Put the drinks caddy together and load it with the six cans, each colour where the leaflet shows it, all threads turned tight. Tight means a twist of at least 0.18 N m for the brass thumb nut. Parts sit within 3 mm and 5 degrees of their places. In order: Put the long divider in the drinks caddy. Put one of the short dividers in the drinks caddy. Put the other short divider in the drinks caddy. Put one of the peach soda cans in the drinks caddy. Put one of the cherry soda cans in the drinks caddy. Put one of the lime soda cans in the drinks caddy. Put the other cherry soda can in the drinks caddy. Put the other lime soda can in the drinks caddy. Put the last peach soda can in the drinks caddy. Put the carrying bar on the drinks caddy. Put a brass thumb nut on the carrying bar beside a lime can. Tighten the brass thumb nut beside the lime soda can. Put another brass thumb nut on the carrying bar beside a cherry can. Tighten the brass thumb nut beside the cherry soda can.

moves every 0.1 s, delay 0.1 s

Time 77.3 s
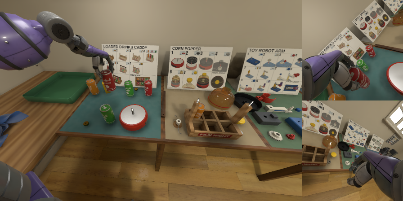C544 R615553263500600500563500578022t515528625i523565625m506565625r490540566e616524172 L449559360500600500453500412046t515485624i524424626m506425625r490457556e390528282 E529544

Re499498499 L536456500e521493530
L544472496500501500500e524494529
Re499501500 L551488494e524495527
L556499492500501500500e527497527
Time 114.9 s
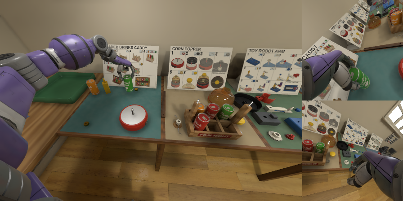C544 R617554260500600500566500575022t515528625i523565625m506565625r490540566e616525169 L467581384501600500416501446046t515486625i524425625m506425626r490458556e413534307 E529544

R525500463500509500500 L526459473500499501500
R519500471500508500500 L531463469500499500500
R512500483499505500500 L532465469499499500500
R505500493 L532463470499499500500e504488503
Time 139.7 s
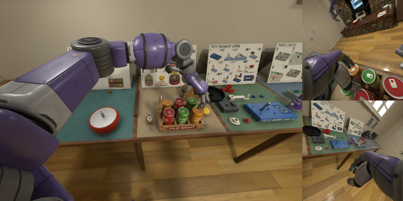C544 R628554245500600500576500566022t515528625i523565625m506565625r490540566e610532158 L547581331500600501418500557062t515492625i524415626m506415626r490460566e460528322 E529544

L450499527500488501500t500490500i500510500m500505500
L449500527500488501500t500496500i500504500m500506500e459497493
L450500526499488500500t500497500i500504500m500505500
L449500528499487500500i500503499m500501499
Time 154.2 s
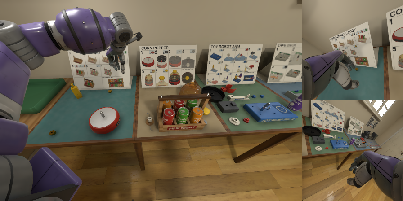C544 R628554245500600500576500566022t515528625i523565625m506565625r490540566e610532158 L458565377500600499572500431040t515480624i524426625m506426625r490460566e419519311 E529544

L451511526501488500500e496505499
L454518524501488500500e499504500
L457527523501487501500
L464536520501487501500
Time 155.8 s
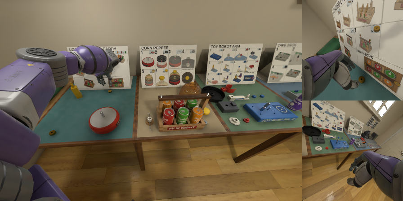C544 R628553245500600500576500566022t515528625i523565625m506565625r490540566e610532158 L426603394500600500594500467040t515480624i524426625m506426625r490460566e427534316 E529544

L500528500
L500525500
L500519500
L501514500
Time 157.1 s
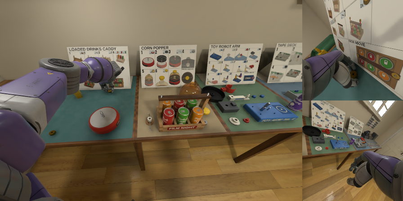C544 R628554245500600500576500566022t515528625i523565625m506565625r490540566e610532158 L426617394500600500594500467028t515475624i524432625m506432625r490460566e433542317 E529544

Lt500496500i500505500m500505500
Lt500496500i500505500m500505500
Lt500501500i500505500m500501500
Lt500497499i500501499m500502499
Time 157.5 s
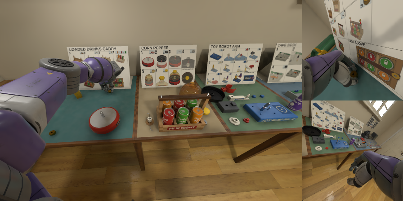C544 R628553245500600500576500566022t515528625i523565625m506565625r490540566e610532158 L426616394500600500594500467020t515472625i524437626m506437626r490460566e433541317 E529544

Lt500492498i499502499m500504498r500500498
Lt501488497i499502499m500505498r500500497
L500494500t501491498m500504498
L500483500t501491498i499504499r500500497
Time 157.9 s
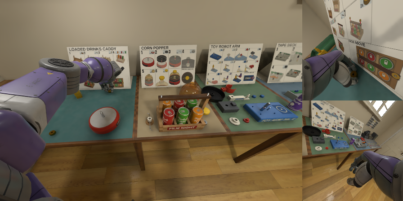C544 R628553245500600500576500566022t515528625i523565625m506565625r490540566e610532158 L426617394500600500594500467018t515471624i524438625m507438626r490459564e433541317 E529544

L500477500m499505498r500500497
L500477500
L500483500t500491498r500500497
Li500505499
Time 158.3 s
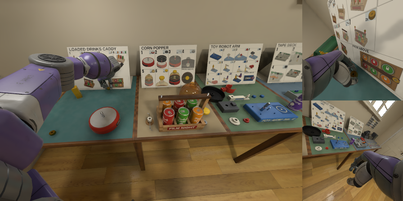C544 R628553245500600500576500566022t515528625i523565625m506565625r490540566e610532158 L426608394500600500594500467018t515471624i523438625m506438625r490459561e430537316 E529544

Lr500499497
hold
hold
L501487500500503500500r500499499
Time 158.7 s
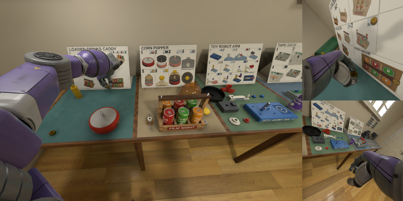C544 R628553245500600500576500566022t515528625i523565625m506565625r490540566e610532158 L426607394500600500594500467018t515471624i524438626m506438625r490459557e429537316 E529544

L502472500500505500500e488483495
L504459498500507500500e484479494
L507453496500509500500e482479492
L512449494500510500500e483478491
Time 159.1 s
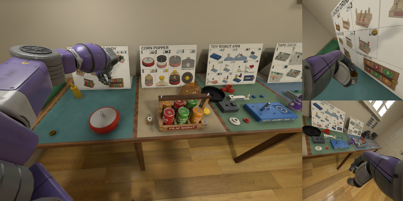C544 R628553245500600500576500566022t515528625i523565625m506565625r490540566e610532158 L427596394500600500592500461018t515471624i524438626m506438625r490458556e425531315 E529544

L518450492500510500500t501489497i499505498r499499499
L526456489499510500500t501488497m500506498
L532462486499510500500
L538469483499510500500
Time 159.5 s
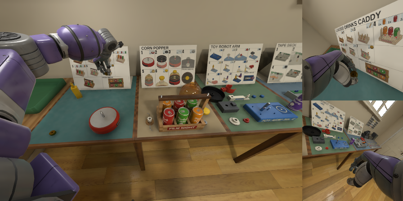C544 R628554245500600500576500566022t515528625i523565625m506565625r490540566e610532158 L435576391500600501585500448018t515471624i524438625m506438625r489457556e419523311 E529544

L543477481500510500500
L547486480500510500500e508490503
L549492479499510500500
L549496479499509500500
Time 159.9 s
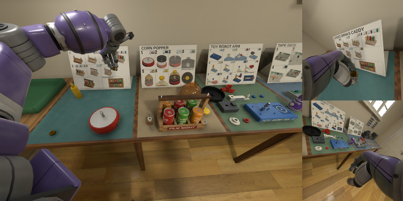C544 R628553245500600500576500566022t515528625i523565625m506565625r490540566e610532158 L453565383499600501576501435017t515470624i524438625m506438625r489457555e420519311 E529544

L550499479499510499500
L550501479499510499500
L550501478499510499500e521493508
L549500478500510500500
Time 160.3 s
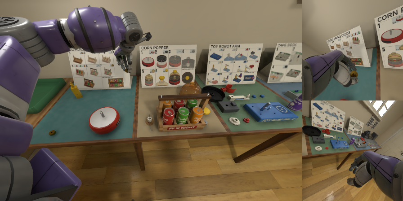C544 R628553245500600500576500566022t515528625i523565625m506565625r490540566e610532158 L474564374500600500566500425017t515470624i524438625m506438625r489457555e426517314 E529544

L550499479500510500500
L549501479499510500500
L550501478499510499500e530495507
L550501478500510499500e532494506
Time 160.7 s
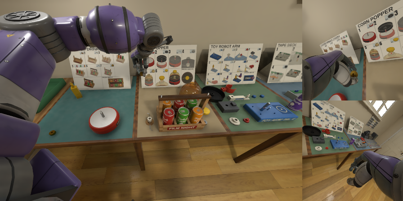C544 R628553245500600500576500566022t515528625i523565625m506565625r490540566e610532158 L494564365500600500555500416017t515470624i524438625m506438625r489457555e437515318 E529544

L549499479500510500500e534495505
L550500478500511500500e537497504
L550500478500510499500e536497502
L549500479500510499500e536497500
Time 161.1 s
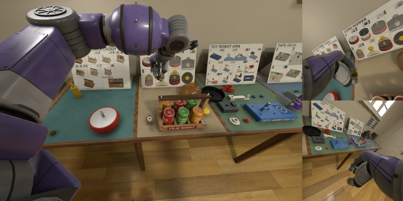C544 R628554245500600500576500566022t515528625i523565625m506565625r490540566e610532158 L516565355499600500541500409017t515470624i524438625m506438625r489457555e452513320 E529544

L550500478500510500500
L549500479500510500500
L549500479500510499500
L549500478500510499500e538499492
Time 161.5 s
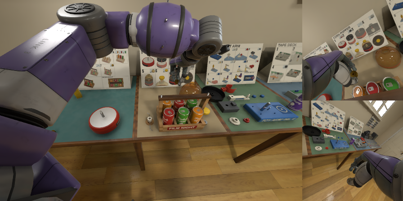C544 R628553245500600500576500566022t515528625i523565625m506565625r490540566e610532158 L537564346500600500528500404017t515470624i524438625m506438625r489457555e468513319 E529544

L548500479500510500500e540498489
L549499479500510500500e539500487
L544501480500509499500e535502487
L532504485500507499500
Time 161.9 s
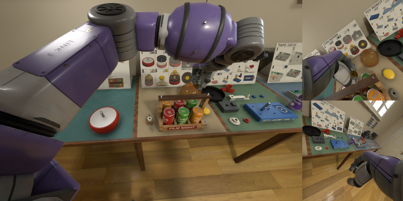C544 R628553245500600500576500566022t515528625i523565625m506565625r490540566e610532158 L558564337500600500513500401017t515470624i524438625m506438625r489457555e486513315 E529544

L518507492500504500500
L507505497
L502502499
hold
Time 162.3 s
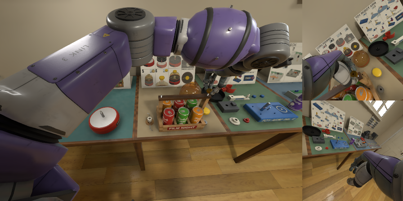C544 R628553245500600500576500566022t515528625i523565625m506565625r490540566e610532158 L567567333500600499507499400017t515470624i524438625m506438625r489457555e493514312 E529544

hold
hold
L501500502
L501502504
L501504503
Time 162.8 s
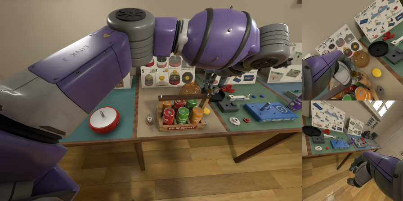C544 R628553245500600500576500566022t515528625i523565625m506565625r490540566e610532158 L568567333500600500507500400017t515470624i524438625m506438625r489457555e493514312 E529544

L500505501
L500506500
L500506500
L500506500
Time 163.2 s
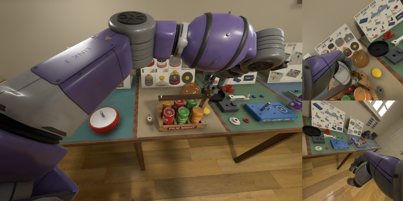C544 R628553245500600500576500566022t515528625i523565625m506565625r490540566e610532158 L568569334500600500507500400017t515470624i524438625m506438625r489457555e494516312 E529544

hold
hold
L500500500
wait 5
L500500500500514500500t500487496i498507498
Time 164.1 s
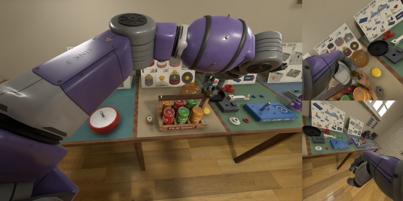C544 R628553245500600500576500566022t515528625i523565625m506565625r490540566e610532158 L568570334500600500507500400017t515470624i524438625m506438625r489457555e494516312 E529544

L500500500500529500500t501486496
L500500500500542499500
L499501500500549499500m500507498e459505516
L499501500500554500500t500486496
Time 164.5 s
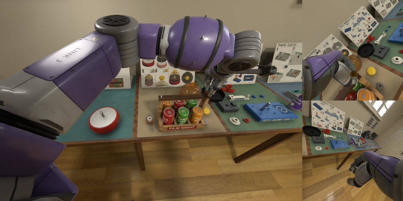C544 R628553245500600500576500566022t515528625i523565625m506565625r490540566e610532158 L568570334500600500462500408017t515470624i523438625m506438625r489457555e485517316 E529544

L499501500500555500500e465511510
L499501500499552500500
L499500500499548500500
L499501500499547499500
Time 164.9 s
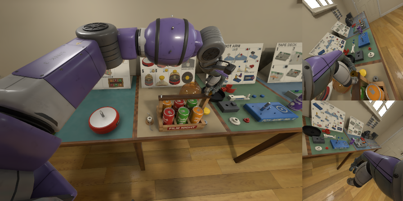C544 R628553244500600500576500566022t515528625i523565625m506565625r490540566e610532158 L568570333499600500408499460017t516470624i523438625m506438626r489457555e471521320 E529544

L499501500500547499500
L500501500500544500500t500491498i499505499m500505498
L500501500499539500500t500498500i500501500m500501500
L500501500499531500500t500501500i500499500m500499500
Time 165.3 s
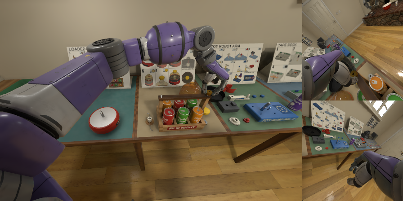C544 R628553245500600500576500566022t515528625i523565625m506565625r490540566e610532158 L568570334500600500403500524018t516470624i523437626m506438626r489457555e474529320 E529544

L499501500500517500500t500501500m500498500
L499501500500501500500t500502500i500498500m500498500
L500501500500486500500t500502500i500498500m500498500
L500501500500474500500t500506500i500493500m500492500r500501502
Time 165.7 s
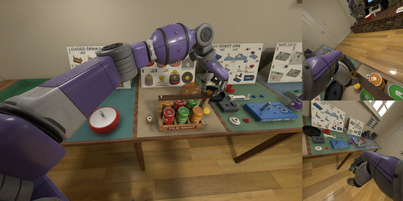C544 R628553245500600500576500566022t515528625i523565625m506565625r490540566e610532158 L567570334501600499408501540022t516472625i523435626m506435626r489457555e480531319 E529544

L500499500500463500500t499505500i500494500m500493499r500501505e474487505
L500499500500456500500m500496499
L501499499500454500500r501501505
L501501499500454500500r501501505
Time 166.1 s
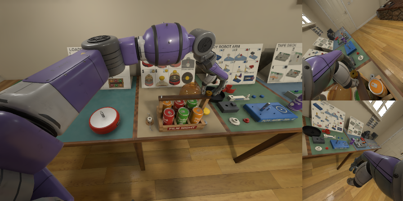C544 R628554245500600500576500566022t515528625i523565625m506565625r490540566e610532158 L567571334500600500401500486033t515477625i523429626m506429625r489458560e471527321 E529544

L501500500500453500500r500501505
L501500500500452499500r500501503e518484495
L501499500500450499500r500501502
L501499500500449500500
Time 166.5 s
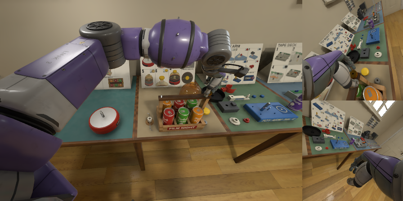C544 R628553244500600500576500566022t515528625i523565625m506565625r490540566e610532158 L568570334500600500432500426034t515478625i523429626m506429625r490459565e474520320 E529544

L501499500500449500500e542492485
L500500500500450501500
L500500500500450501500
L500500500499449501500e546503476
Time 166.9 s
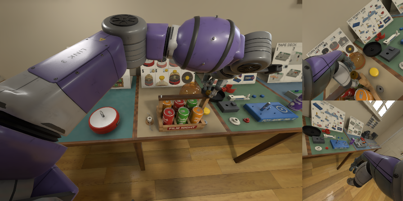C544 R628553245500600500576500566022t515528625i523565625m506565625r490540566e610532158 L568570334501600500500500400034t515478625i523429626m506429625r490460566e489517314 E529544

L500500499499449501500
L500500499500451501500t500497500i500504500m500502500
L500501498500457501500t500494500i500506500m500505500
L500501499500466500500i500506500
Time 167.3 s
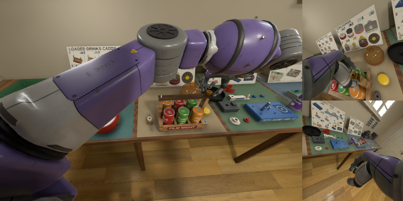C544 R628553244500600500576500566022t515528625i523565625m506565625r490540566e610532158 L568570334501600500566500425031t515476625i523431626m506430625r490460566e508520303 E529544

L499501499500481500500t500495500i500507500m500505500
L499500499500493500500t500498500i500507500m500505500
Lt500501500i500507500m500505500
Li500501499m500505500
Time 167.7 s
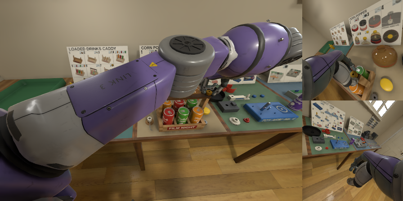C544 R628553245500600500576500566022t515528625i523565625m506565625r490540566e610532158 L568570334501600500582499443021t515473625i524438626m506436625r490460566e518523294 E529544

L501501500500502501500t500497500i500504499m500501500
L501501499500511500500t501490498i499506498m500502499r500500499
L501500499500523500500t501486497i499508498m500503498r500500497
L500500500500536500500t501487496i498509497m500506497e463487532
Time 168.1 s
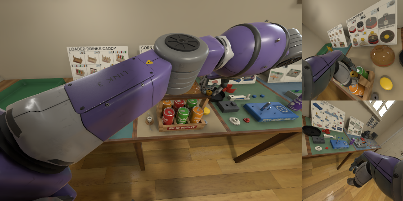C544 R628553245500600500576500566022t515528625i523565625m506565625r490540566e610532158 L568570334500600500575500434019t516472625i524439626m506437626r490460566e516522296 E529544

L500500500500545500500t500487496i498510497m500506497r500500497
L500500500499548500500t500485496m500507497r500500497
L500500500499549500500e456493527
L500500500500550500500m500506498r500500497
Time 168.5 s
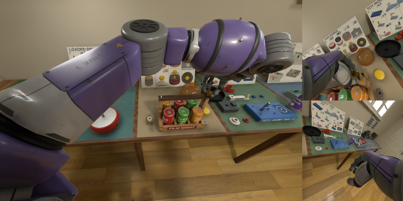C544 R628553245500600500576500566022t515528625i523565625m506565625r490540566e610532158 L568570334500600500520500402017t516471624i524440626m506438625r490460561e500518309 E529544

L499500499500550500500r500499497e454497519
L499500499499549500500
L499500500499551500500r500499498
L499500500499550500500e467509510
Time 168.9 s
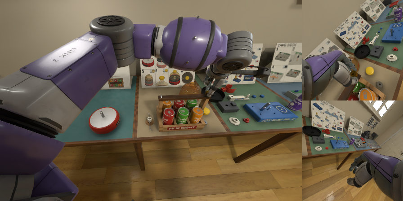C544 R628553245500600500576500566022t515528625i523565625m506565625r490540566e610532158 L568570334500600500450500413017t516470625i524439626m506438625r490459558e482517317 E529544

Re500500500 L499500500499550499500i498511496r500499498
L499501500499548499500
L499500500500547500500
L499500501500545500500
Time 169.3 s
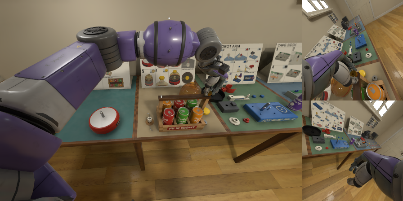C544 R628554245500600500576500566022t515528625i523565625m506565625r490540566e610532158 L568570333500600500405500468017t515470625i524439626m506437625r490458556e470523321 E529544

L499500501499545500500
L499500501499542500500t500493498i499505498m500504498
L500500501499536500500t500499500i500501500m500501500
L500500500499525500500t500501500i500499500m500499500
